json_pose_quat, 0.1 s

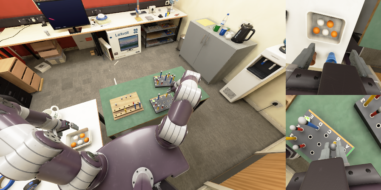R 438 -485 900, 29 31 -90, 75 -66 1, 17. L 360 383 991, 0 0 -100, 0 -100 0, 94. Base. Camera 8 -28 1700, 51 -21 -83, -38 -92 0
{"right": {"position": [0.438, -0.485, 0.900], "rotation": [0.084, -0.888, -0.403, -0.203], "gripper": 0.017}, "left": {"position": [0.360, 0.383, 0.991], "rotation": [0.000, -1.000, 0.000, 0.001], "gripper": 0.094}, "base": [0.000, 0.000, 0.000]}

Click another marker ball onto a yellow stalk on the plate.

{"right": {"position": [0.439, -0.486, 0.893], "rotation": [0.082, -0.889, -0.403, -0.200], "gripper": 0.000}, "left": {"position": [0.361, 0.383, 0.991]}}
